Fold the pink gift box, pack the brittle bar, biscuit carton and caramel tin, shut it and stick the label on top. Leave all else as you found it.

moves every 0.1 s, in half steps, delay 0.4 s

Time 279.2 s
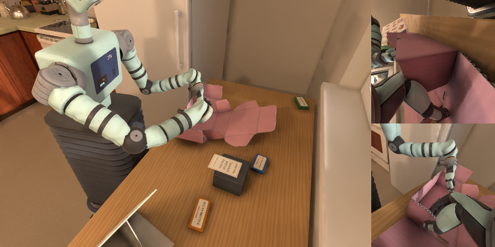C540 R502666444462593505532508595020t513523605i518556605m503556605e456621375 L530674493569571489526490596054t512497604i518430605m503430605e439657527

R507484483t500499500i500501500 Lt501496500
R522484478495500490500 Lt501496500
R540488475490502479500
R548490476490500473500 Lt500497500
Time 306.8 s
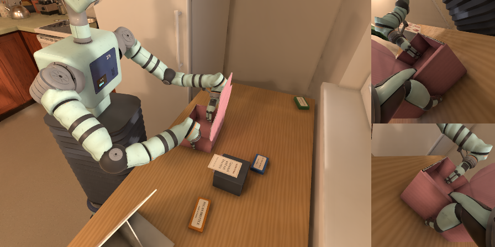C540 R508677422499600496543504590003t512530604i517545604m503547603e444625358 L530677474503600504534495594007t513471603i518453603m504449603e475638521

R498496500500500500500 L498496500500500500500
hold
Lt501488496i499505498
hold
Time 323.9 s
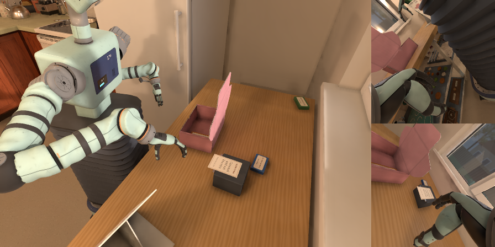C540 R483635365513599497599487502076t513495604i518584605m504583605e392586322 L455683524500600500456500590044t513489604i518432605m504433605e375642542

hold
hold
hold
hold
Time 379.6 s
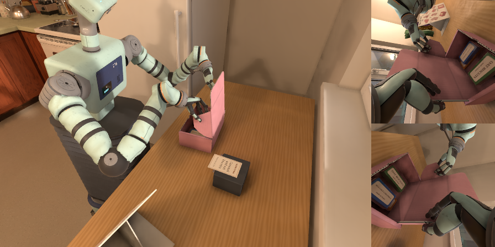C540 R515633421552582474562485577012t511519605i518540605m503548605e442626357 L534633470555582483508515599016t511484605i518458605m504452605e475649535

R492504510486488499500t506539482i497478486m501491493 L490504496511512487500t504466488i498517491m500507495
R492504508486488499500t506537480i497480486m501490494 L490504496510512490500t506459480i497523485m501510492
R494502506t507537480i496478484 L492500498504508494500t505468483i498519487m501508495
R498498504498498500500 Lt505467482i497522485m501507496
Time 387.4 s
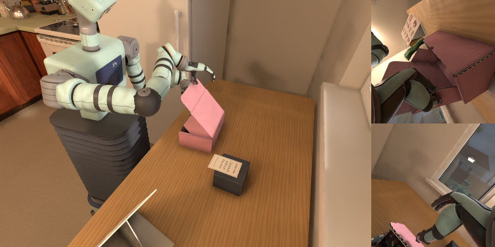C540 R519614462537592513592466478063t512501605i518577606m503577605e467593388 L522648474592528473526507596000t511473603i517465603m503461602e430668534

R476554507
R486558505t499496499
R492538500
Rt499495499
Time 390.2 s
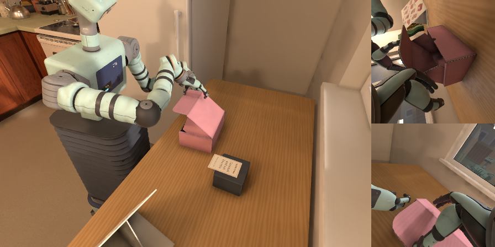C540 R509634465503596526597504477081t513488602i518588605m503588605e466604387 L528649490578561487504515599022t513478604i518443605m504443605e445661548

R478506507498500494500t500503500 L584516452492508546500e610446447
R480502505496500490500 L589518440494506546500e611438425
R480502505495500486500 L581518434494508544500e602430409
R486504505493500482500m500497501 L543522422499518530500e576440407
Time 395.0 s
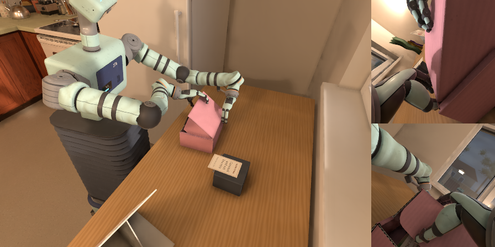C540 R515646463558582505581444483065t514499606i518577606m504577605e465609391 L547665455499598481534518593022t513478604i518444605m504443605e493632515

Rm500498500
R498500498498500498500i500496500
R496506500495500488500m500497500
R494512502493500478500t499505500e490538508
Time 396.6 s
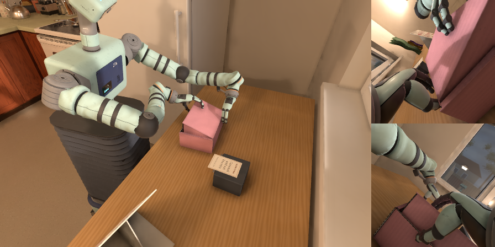C540 R508654464548587509587454481067t514499605i518578605m504580605e462619391 L547665455499598481534518592022t513478604i518444605m504443605e492632515

R496516500m499496500e502500502
R496514500
Rm499495500
hold
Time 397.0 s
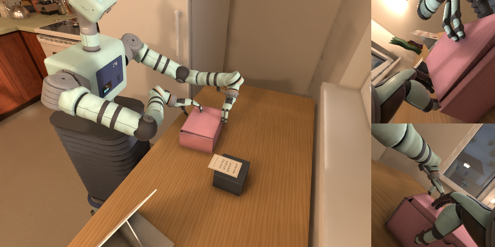C540 R507660465548587509587455481068t514499605i518579605m504581605e461622391 L547665455499598481534518592022t513478604i518444605m504443605e492632515

Rm500494501
R498500498m500493501
R498496498m500492501 L500494498500498500500
R498474498 L512488499500494500500
R498448498m500492500e508480494 L524478503500488500500
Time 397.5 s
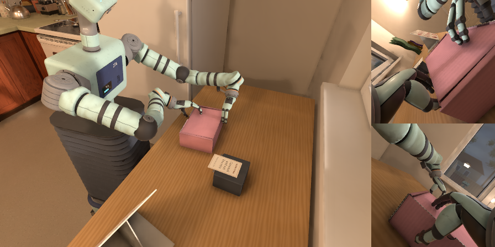C540 R507662465548587509587454481068t514499605i518579605m503581605e461622392 L547665455499598481534518592022t513478604i518444605m504443605e493632515

R498434500t500499500i500501500m500503500e510472494 L523458515500482500500
R498436500t499499500m500506500e508476496 L515438529500478500500
R498460500m500506500 L512430538498478500500
Rt499499500i499501500 L510434536498480500500
R498496498 L505460520500488500500
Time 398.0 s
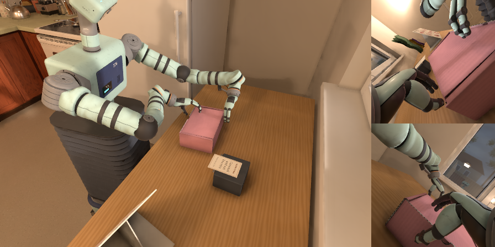C540 R507655464547588509587455481065t514499605i518579605m504574606e462619391 L551662456500598481527518594022t513478604i518444605m504443605e494629516

Rm500501500 L500486506500496500500
L498496498
hold
R496496492t500502500i500497500m500498500 L492494502502500500500t500497500i500502500m500502500
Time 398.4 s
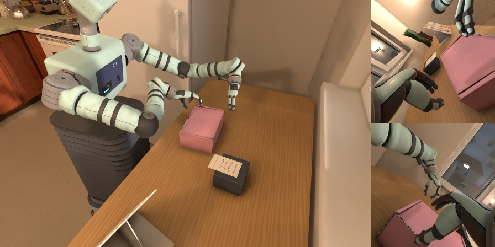C540 R507648465547588509587455481070t513498605i518581605m504580606e463618391 L554648463503598481512519597022t513478604i518444605m504443605e495627523

R490488456500502496500t500507500i500492500m500492500 L467482519510504500500t500495500i500504500m500505500
R484480417500504494500t500511500i500488500m500489500e483492423 L440472537520508499500t500495500i500504500
R482478399500506492500t500510500i500488500m500489500e476482409 L428466545524508499500t500495500i500504500m500505500
R481478397500506492500t500510500i500488500m500488500e470480409 L430468543522508501500t500498500m500502500
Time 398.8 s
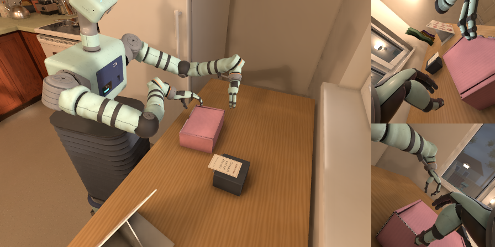C540 R507648464547588509587455481071t513498605i517581605m503580606e462618390 L554648463503598481512519598022t513478604i518444605m504443605e494628524

R485482397498506492500t500510500i500495500m500495500e464478411 L457480526514506503500t501491497i500506498m500503499
R492492398496508490500t500508500i500495500m500494500e458478416 L484492509t500498500i500501500m500502500
R504512400495512486500t500501499m500498499e455486430 Lt501493498i500504499m500502499
R514530403495514482500t500506499i500492499m500494499e457496444 L498498500t502484493i499510496m500505497
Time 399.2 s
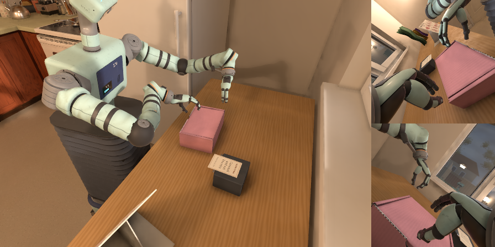C540 R505645447552585508584451478048t513508605i517568605m504569606e457615371 L542642472504600495516505599011t513472605i518448605m504449605e492627537

R516538405495514480500t500500499i500499500m500499500e458506454 Lt500502501i500500501m500500501
R516538405495514480500t500507499i500497499m500498499e450522458 Lt500499500i500501500m500501500
R516538405495516480500t500500501i500502500m500501500e450526464 Lt500505502i500498501m500498502
R516538407495516480500t500500501e451530472 Lt499505502i500498501
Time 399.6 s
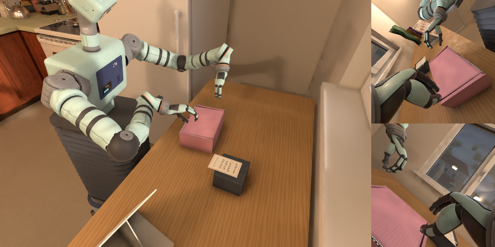C540 R505645424560580502578443474034t513515604i517562605m504562605e448612355 L538641474502600499518501598002t513467603i518452604m504451604e492626538

R516538407495514480500e449536476
R514536413495512480500t500499500e455534484
R508522446495508488500
hold
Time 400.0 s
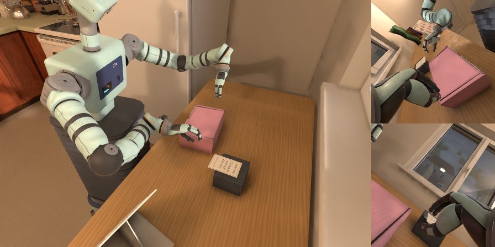C540 R509654403571570492565431468028t513519604i517559605m504561605e436617347 L538641474502600499518501598000t513465603i518453604m504452605e492626538

R498498500
hold
hold
hold
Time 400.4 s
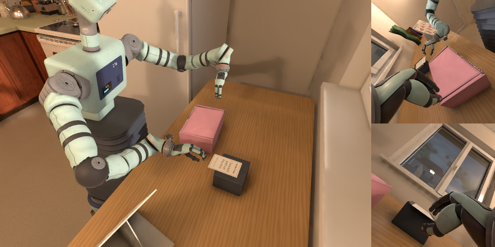C540 R512661388577562484555424466030t513518605i517560605m504561605e430622344 L538641474502600499518501598006t512470605i518451606m504451605e492626538

hold
L500498500
hold
L498496502
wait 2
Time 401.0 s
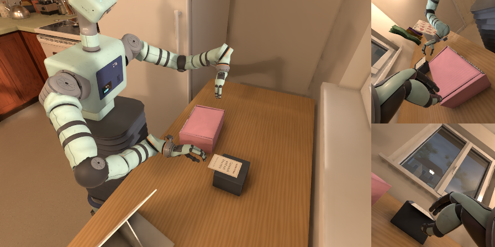C540 R512661388577562484555424466031t513518605i517560605m504561605e430622344 L538641474502600499518501598006t512470605i518451606m504451605e492626538

R514498497t500502500
R532498493t500508499i500497500m500498500
R536498490t500502500i501500500m500499500
R536496492t500506499i500496500m500498500
R532496493t500501500i500499500e523490511
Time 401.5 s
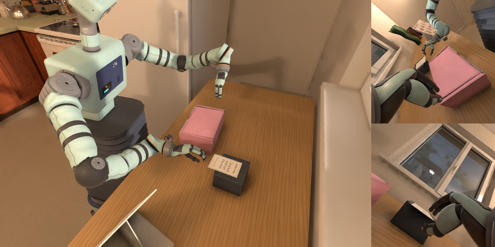C540 R513661388577562484555424466031t513518605i517560605m504561605e431622345 L539641474502600499518501598006t512470605i518451606m504451605e492626538

R526498493i500499500e521490511
R514496497t500506498i500496499m500497499
R502496500t500498500i500500501m500499500
R498496500t500504499i500497500m500499500
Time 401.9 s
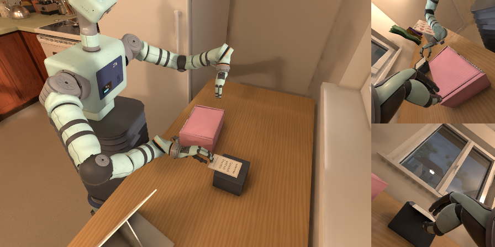C540 R521661386577562484555423466023t513523604i518558605m504560605e435620347 L539641474502600499518501598006t512470605i518451606m504451605e492626538

Rt500498502i500500501m500499501
Rt500501501i500495500m500496500
Rt500502501i500495500m500496500
Rt500505500i500494500m500495500
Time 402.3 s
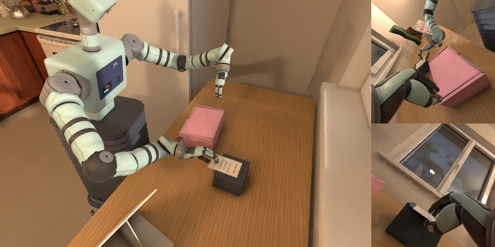C540 R524661385577562484555424466019t513525603i518556605m504558605e436619347 L539641474502600499518501598006t512470605i518451606m504451605e492626538

Rt500505500i500494500m500496500
Rt500505500i500494500m500495500
Rt500505500i500494500m500495500
Rt500505500i500494500m500495500
Rt500506500i500499500m499500500
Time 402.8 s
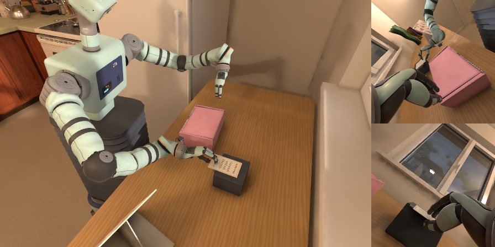C540 R524661385577562484555424466011t513528605i518550606m504553605e436619347 L539641474502600499518501598006t512470605i518451606m504451605e492626538

Rt500504499i500496499m500498499
Rt501510496i499492497m500496498
Rt501515494i499487495m501493497
Rt502516493i499486494
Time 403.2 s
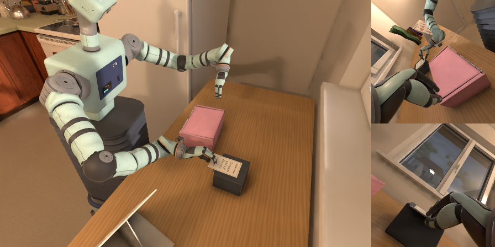C540 R524661386577562484555423466004t513531605i518546606m504549606e436619347 L538641475502600499518501598006t512470605i518451606m504451605e492626538

Rt501514494m500493497
hold
Ri496487494
hold
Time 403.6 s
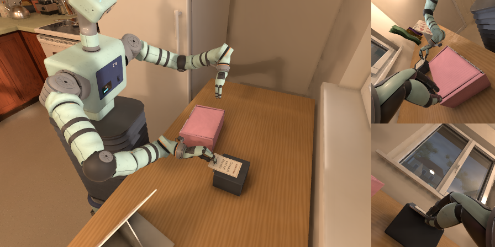C540 R524660385577562484554423466000t513534604i518545606m504549605e436619347 L539641475502600499518501598006t512470605i518451606m504451605e492626538

R498500502 L496498496
R500492500 L489496474
R500482500 L482496453
R500474500 L478496445
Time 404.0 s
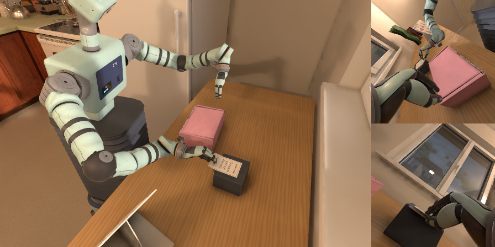C540 R524660385577561484554423466000t513535604i521543606m503549605e436619347 L539641474502600499518501598006t512470605i518451606m504451605e492626538

R502466498 L478496447
R514442493t502508497i496493497m501498499e508464492 L485496469
R524418489e512446489 L492496490
R518406491e507442488
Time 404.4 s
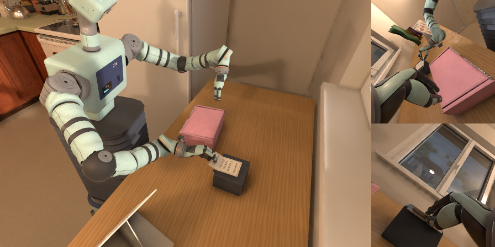C540 R525657385577562484555423466000t513535604i521541605m503546604e436618346 L536641466502600499518500598006t512470605i518451606m504451605e493626534

R506408504t503508497e504452490
R490440544500498498500e516484507
R476476585500496498500e531520529
R473492605500494500500t504510496m500497498e538540544
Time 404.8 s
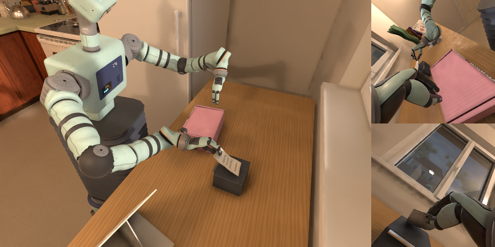C540 R529642383577562484555424466000t512535603i518542605m504547605e437608344 L534641462502600499518501598006t512470605i518451606m504451605e493627532

R471494609500494500500t504508497i499493497m500497499e540544552
R471494607500496500500e539546558
R471496607500494500500e537546566
R471494607500494498500t504509497i500492497e535544573
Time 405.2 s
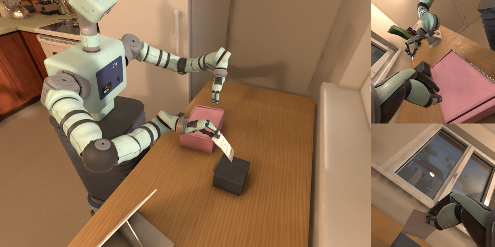C540 R525634399577562487556424467000t512535603i518542605m504547604e442609349 L534641462502600499518501598006t512470605i518451606m504451605e493627532

R469496605500494498500t504511496i500491496e531544577
R471494605500494500500t504508498i500492497e528542583
R472494599500494500500t504510496i499491496e522534581
R481496561t504511496i498490496m500496498e512518550
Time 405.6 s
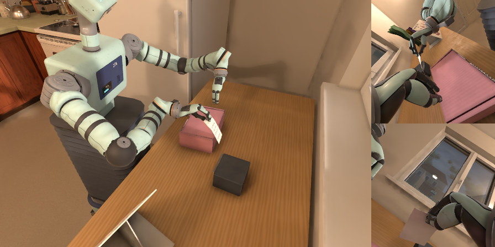C540 R519633423578562489557423470000t512535603i517542605m504546605e450620363 L534641462502600499518501598006t512470605i518451606m504451605e493627532

Rt504513495i498489495
Rt504510496i498491496m500497498
Rt504508497i499492496m500498499
hold
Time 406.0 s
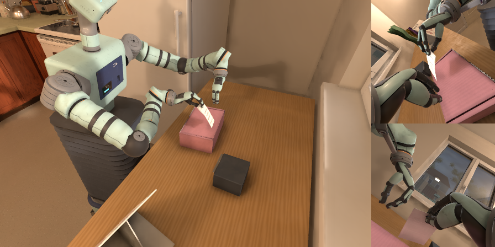C540 R514633443578562492558423472000t512535604i518542605m504547605e455628379 L534641462502600499518501598006t512470605i518451606m504451605e493627532

hold
R496516500i500493497 L501516474502500502500
R496534500 L504532452502500504500e502516446
R492536498 L502522462
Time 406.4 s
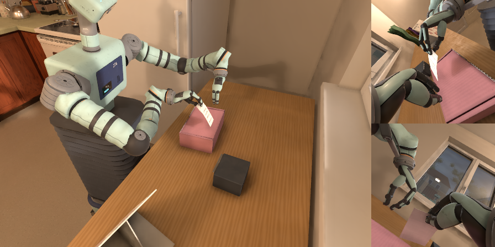C540 R514633443578562492558423472000t512535604i517542605m504546604e455628379 L534641462502600499518501598006t512470605i518451606m504451605e493627532

R486532501 L499506486
R482526507
R478524509e494512504
R482526505
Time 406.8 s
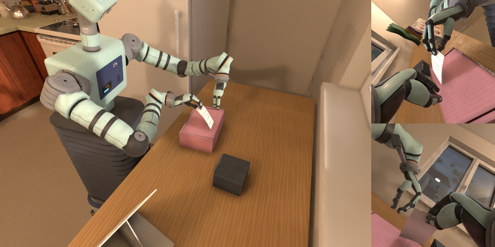C540 R513639443578562492558423472000t512535604i517543605m504546604e453630379 L535646455500600500518500598006t512470605i518451606m504451605e494629525

R486528503
R488528503
R488526503
R490514502
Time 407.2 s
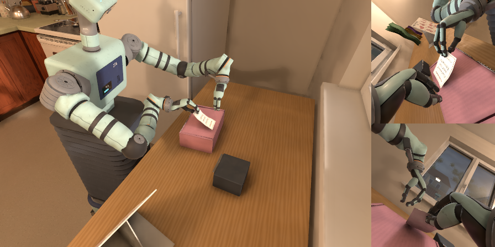C540 R509645444578562492558423472000t512535604i517543605m504546604e451634380 L535646455500600500518500598006t512470605i518451606m504451605e494629525

hold
hold
hold
R502498504500510500500 L487510471
